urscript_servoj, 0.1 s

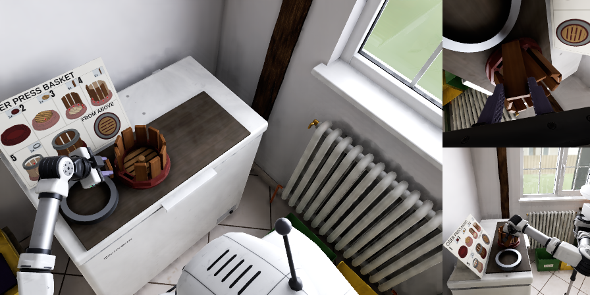R joints -71 97 75 104 59 70 -114, 747 26 165, 25 -58 -78, 94 -5 34, 37. Torso joints 569. Base. Camera 109 158 1167, 42 -40 -82, -57 -82 11
servoj([-1.2453, 1.6900, 1.3024, 1.8193, 1.0244, 1.2176, -1.9962])
rq_move(169)
set_torso([0.569])
set_base([0.000, 0.000, 0.0000])

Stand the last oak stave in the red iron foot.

servoj([-1.2533, 1.7984, 1.3387, 1.8847, 0.9899, 1.1400, -2.4530])
rq_move(195)
